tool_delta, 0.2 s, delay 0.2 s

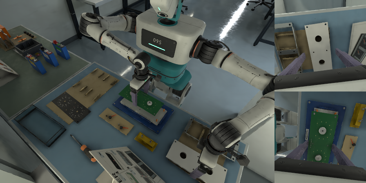R 22 672 530, 0 100 1, -59 0 -81, 100. L 269 688 198, 0 100 0, -55 0 -84, 128. Base. Camera 748, 0 76 65, 100 -1 0

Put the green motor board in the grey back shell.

R521505516499501500488 L500500500500500500500 B500500500
